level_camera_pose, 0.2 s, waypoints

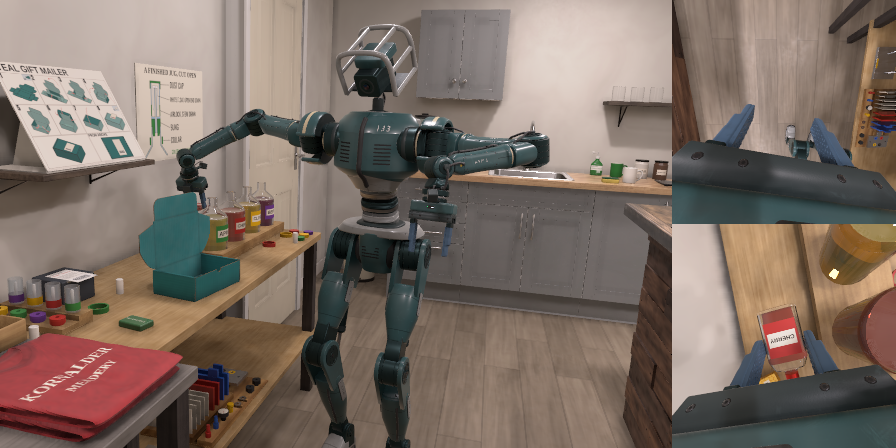R -538 413 2269, 10 91 40, 97 0 -24, 52. L 247 353 1424, -9 98 -19, -89 1 46, 76. Base. Camera 574, 1 20 98, 100 -4 0
R365603817510591540597500476052 L562588606491598481411501546076 B500500500

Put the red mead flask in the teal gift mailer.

R363584792496592538600507493042
